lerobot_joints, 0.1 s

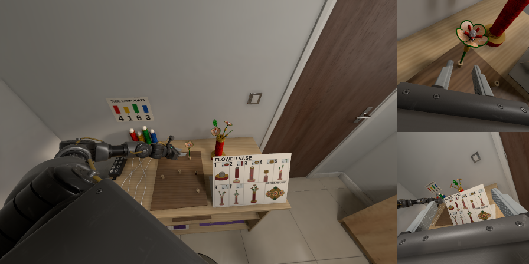R joints -5 71 12 101 -34 44 -100, 499 -427 453, 53 85 -7, 79 -52 -33, 110. L joints 18 65 -51 95 -9 -15 -112, 543 445 129, 73 -21 -65, -28 -96 0, 39. Torso joints 925. Base. Head 33 41. Camera 120 45 808, 63 41 -66, 54 -84 0
{"right_j1.pos": -5.1, "right_j2.pos": 70.8, "right_j3.pos": 12.0, "right_j4.pos": 100.6, "right_j5.pos": -34.4, "right_j6.pos": 43.8, "right_j7.pos": -99.9, "right_grip.pos": 100, "left_j1.pos": 18.2, "left_j2.pos": 65.0, "left_j3.pos": -51.5, "left_j4.pos": 95.3, "left_j5.pos": -8.9, "left_j6.pos": -14.9, "left_j7.pos": -112.2, "left_grip.pos": 35, "t1.pos": 924.6, "forward.pos": 0.0, "left.pos": 0.0, "turn_left.pos": 0.0, "pan.pos": 32.7, "tilt.pos": 41.3}

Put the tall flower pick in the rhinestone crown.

{"right_j1.pos": -5.1, "right_j2.pos": 70.8, "right_j3.pos": 12.1, "right_j4.pos": 100.7, "right_j5.pos": -34.5, "right_j6.pos": 43.9, "right_j7.pos": -99.9, "right_grip.pos": 100, "left_j1.pos": 18.5, "left_j2.pos": 64.6, "left_j3.pos": -51.5, "left_j4.pos": 95.0, "left_j5.pos": -9.0, "left_j6.pos": -15.0, "left_j7.pos": -112.3, "left_grip.pos": 35, "t1.pos": 924.6, "forward.pos": 0.0, "left.pos": 0.1, "turn_left.pos": 0.0, "pan.pos": 32.6, "tilt.pos": 41.3}
